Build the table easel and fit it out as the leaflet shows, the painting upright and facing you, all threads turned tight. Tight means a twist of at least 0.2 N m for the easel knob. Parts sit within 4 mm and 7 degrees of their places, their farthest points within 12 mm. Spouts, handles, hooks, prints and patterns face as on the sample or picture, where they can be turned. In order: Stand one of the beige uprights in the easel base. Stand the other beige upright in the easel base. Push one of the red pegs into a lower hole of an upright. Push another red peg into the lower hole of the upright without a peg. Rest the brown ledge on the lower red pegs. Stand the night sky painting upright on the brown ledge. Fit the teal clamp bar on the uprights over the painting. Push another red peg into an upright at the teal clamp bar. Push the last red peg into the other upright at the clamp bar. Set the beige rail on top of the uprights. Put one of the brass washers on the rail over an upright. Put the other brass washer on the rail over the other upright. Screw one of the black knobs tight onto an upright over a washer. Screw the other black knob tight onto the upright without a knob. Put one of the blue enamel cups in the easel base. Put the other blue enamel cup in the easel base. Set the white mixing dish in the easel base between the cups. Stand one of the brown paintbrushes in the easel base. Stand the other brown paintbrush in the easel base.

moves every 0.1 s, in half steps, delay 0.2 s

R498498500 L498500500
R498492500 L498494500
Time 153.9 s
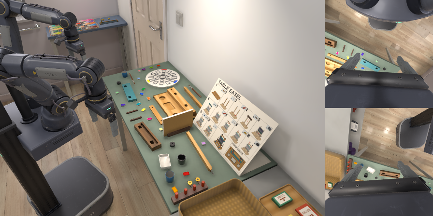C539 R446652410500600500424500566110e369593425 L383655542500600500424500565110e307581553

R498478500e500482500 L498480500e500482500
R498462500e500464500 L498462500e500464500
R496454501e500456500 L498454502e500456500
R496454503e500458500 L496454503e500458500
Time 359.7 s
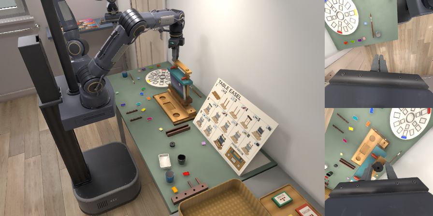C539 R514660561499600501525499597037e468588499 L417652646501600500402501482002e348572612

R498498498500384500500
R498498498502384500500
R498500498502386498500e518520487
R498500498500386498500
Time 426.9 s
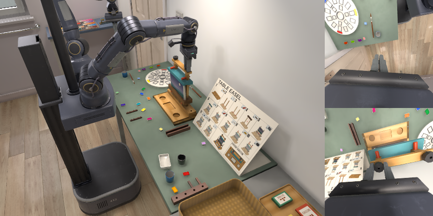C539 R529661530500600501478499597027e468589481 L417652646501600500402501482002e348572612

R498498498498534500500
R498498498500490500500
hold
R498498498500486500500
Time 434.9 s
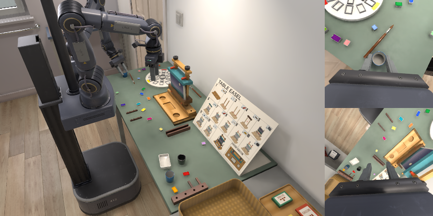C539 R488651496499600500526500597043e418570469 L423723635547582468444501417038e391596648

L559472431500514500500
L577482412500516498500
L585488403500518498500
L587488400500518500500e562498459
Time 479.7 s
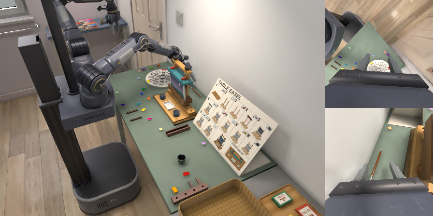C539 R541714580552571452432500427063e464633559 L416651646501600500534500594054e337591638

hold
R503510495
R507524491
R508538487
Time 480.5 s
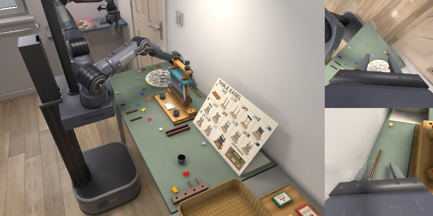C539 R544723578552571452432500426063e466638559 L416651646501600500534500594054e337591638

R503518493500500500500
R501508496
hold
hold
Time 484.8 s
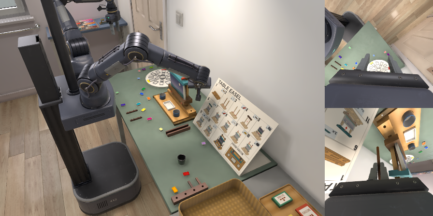C539 R542685519505572569400501507008e474600468 L416651646501600500534500594054e337591638

R483546493502500500500
R493536497
R496526499500500500500
R498514498
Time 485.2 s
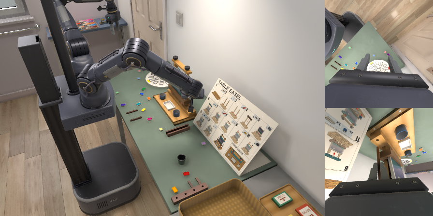C539 R535696516506571571400500508008e473603462 L416651646501600500534500594054e337591638

R498508498
hold
R498502500
hold
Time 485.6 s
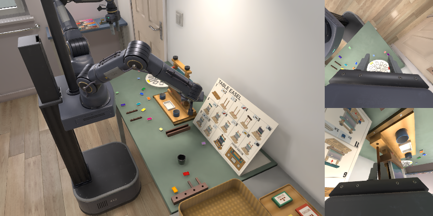C539 R535700516506571571400500508008e475606461 L416651646501600500534500594054e337591638

hold
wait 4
R500500498
R500504500500500502500
R500508500
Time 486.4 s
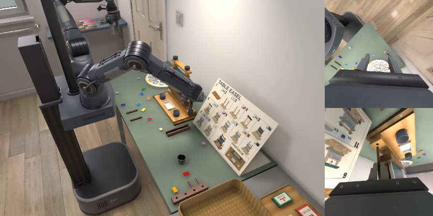C539 R535700516506571570400500508008e475606462 L416651646501600500534500594054e337591638

R498510500
R498510500
R498510500
R500510498
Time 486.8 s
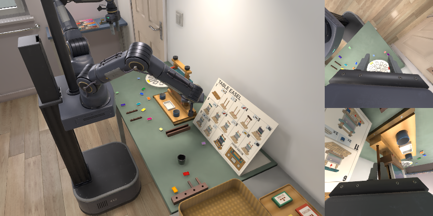C539 R535702516505571571400499508008e476607462 L416651646501600500534500594054e337591638

R498510498
R498510500
R498510500
R498510500
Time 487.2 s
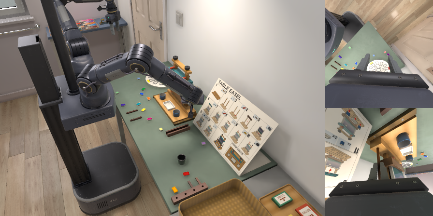C539 R535705516505571571400499508008e477609461 L416651646501600500534500594054e337591638

R498508498
R498508498
R498510500
R498510500
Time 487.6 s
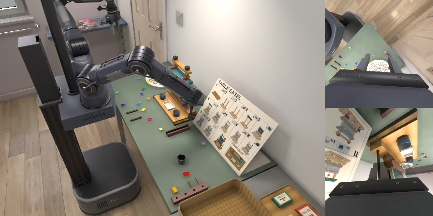C539 R535707516505571571400499508008e478610461 L416651646501600500534500594054e337591638

R498510500
R498510500
R498510500
R498508498
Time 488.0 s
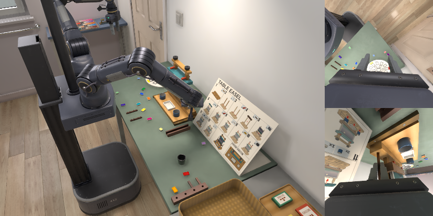C539 R535710516505571571400499508008e479613461 L416651646501600500534500594054e337591638

R498508498
R498508500
hold
R498498498
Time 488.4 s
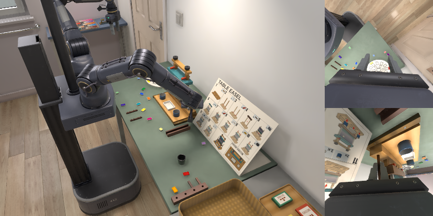C539 R535711516505571571400499508008e479614461 L416651646501600500534500594054e337591638

hold
R498498500
hold
hold
hold
R498498498500500500517
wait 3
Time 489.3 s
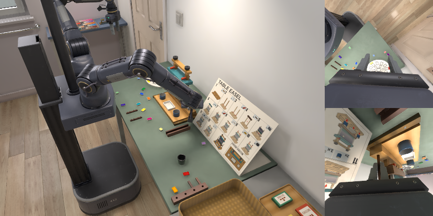C539 R535711516505571570400499508008e479614461 L416651646501600500534500594054e337591638

hold
hold
hold
hold
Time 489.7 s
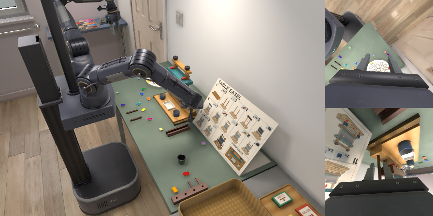C539 R535711516505571570400499508025e479614461 L416651646501600500534500594054e337591638

hold
hold
hold
hold
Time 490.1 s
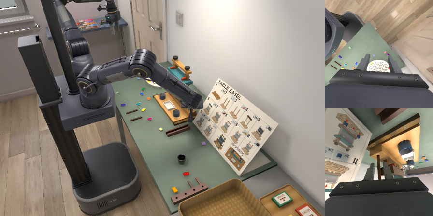C539 R535711516505571570400499508025e479614461 L416651646501600500534500594054e337591638

hold
hold
hold
hold
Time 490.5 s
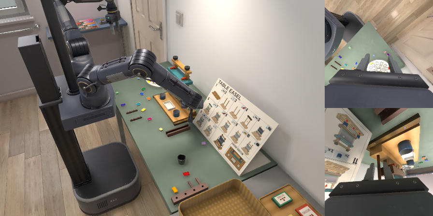C539 R535711516505571570400499508025e479614461 L416651646501600500534500594054e337591638

R498488490
R496476478500500500481
R496462464
R495452460500502500500
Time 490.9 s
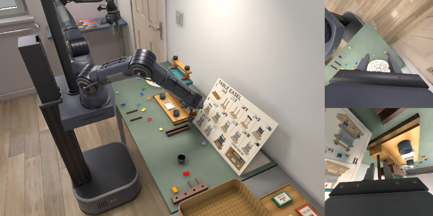C539 R535710515505571571400499508025e478612460 L416651646501600500534500594054e337591638

R497440468502510500500
R493432485504520499500
R470436517506534497500
R441446548505544495500
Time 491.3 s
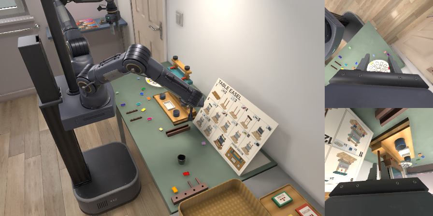C539 R535701508507570571401499511003e473606458 L416651646501600500534500594054e337591638

R417466564506548497500
R413486563506544497500
R431498546504532497500
R456502526502520500500e480512465
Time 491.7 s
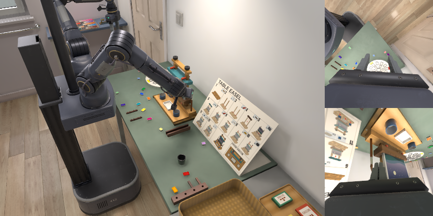C539 R525690516530567568408501540001e459592456 L415651646501600500534500594054e337591638

R471500519502512500500e489522461
R463510522501508504500e493554436
R467506520502508502500e492594404
R481494519504512497500e494612406
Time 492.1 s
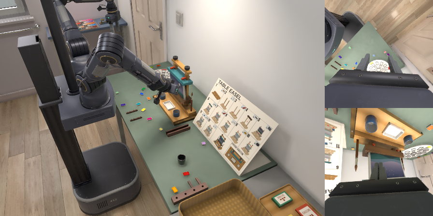C539 R513690524543566562417501556001e453597445 L416651646501600500534500594054e337590638

R500486522503516493500
R508494521502510498500
R517496517
R518498511
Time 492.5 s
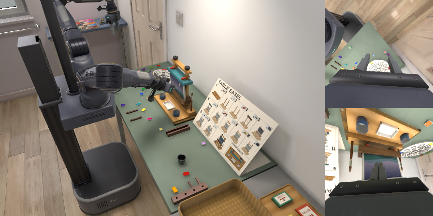C539 R509690528548565559422500563001e453614431 L416651646501600500534500594054e337591638

R515498508
R509498505
R505498503
hold
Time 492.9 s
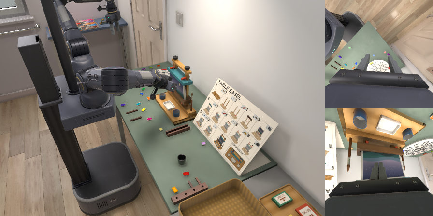C539 R513690531548565559423500564001e456615433 L416651646501600500534500594054e337591638

hold
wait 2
R502498502
R507498503
R509498505
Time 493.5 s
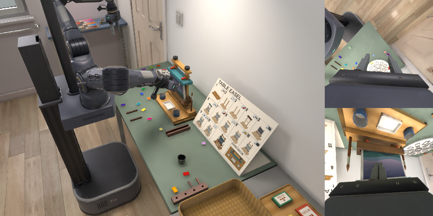C539 R514690531548565559423500564001e457615434 L416651646501600500534500594054e337591638

R509500503
R509500503
R509498505e508512499
R507498505e508512501
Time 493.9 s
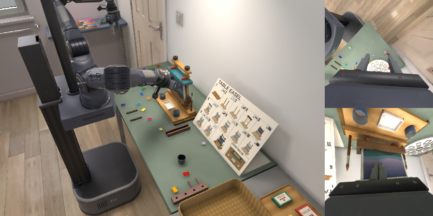C539 R516690532548565559423500564001e459614435 L416651646501600500534500594054e337591638

R506498501e504504501
Re502500502
R500498500e500498500
hold
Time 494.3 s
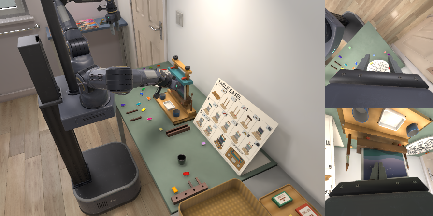C539 R518690533548565559423500563001e460616435 L416651646501600500534500594054e337591638

hold
hold
hold
R485498494 L498498498500500500540
R469498487500500498540 L498498498500500500540
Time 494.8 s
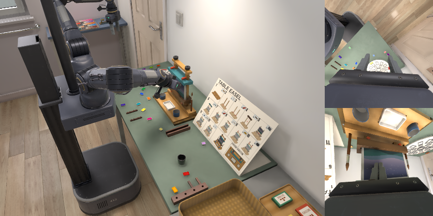C539 R518690533548565559423500564001e460616436 L416651646501600500534500594054e337591638

R454496477498500498540 L498500498500500500540
R445494475496498501540 L498500500500500500540
R438482470488494502540 L498500500500500500533
R436472470478488502540e433362562
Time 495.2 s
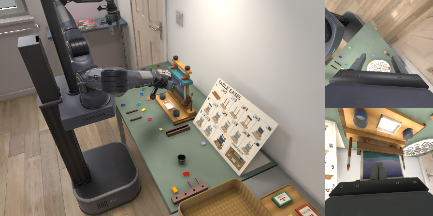C539 R511689530549565558423501563007e456616433 L416651646501600500534500594084e337590638

R447472476478488502540
R461478484484490503540e441370621
R469478487488494500540e443386631
R473472486489494498540e439420610
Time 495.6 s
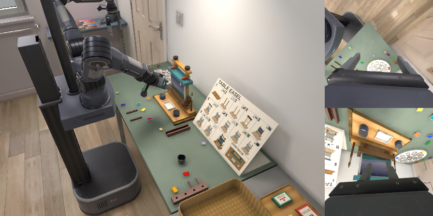C539 R498684524543574552418508556045e440585450 L416651646501600500534500594110e337590638

R469472483490494500540
R464472480490496502536
R446458470500504500500
R431440465512512496500e354466587 L498498498
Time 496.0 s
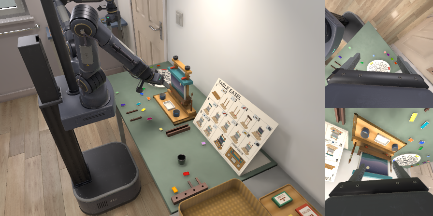C539 R493679521542577548416513553088e430573466 L416651646501600500534500594110e337590638

R441436477523516494500
R466446493532516497500
R496470503526510500500
R514488510517504503500
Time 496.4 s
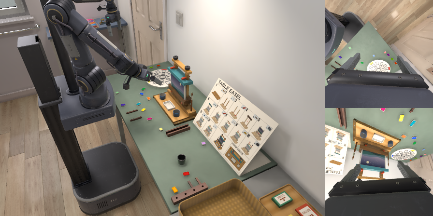C539 R481666516549569554422507562110e401567483 L415651646501600500534500594110e337590638

R516498510511500502500
hold
hold
hold
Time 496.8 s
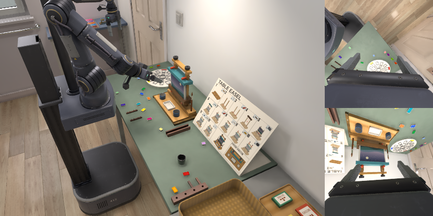C539 R483665518549564559423500564110e404567481 L416651646501600500534500594110e337590638

R500500500
hold
L500500500
hold
hold
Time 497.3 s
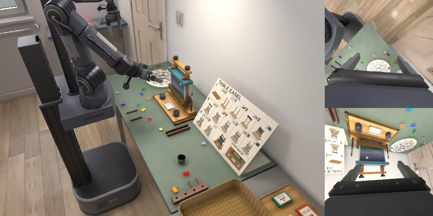C539 R483665518549564559423500564110e404567480 L416651646501600500534500594110e337590638

hold
hold
hold
hold
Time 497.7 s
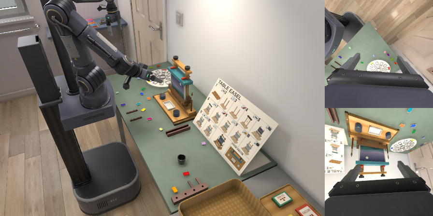C539 R483665518549564559423500564110e404567480 L416652646501600500534500594110e337590638

hold
hold
hold
hold
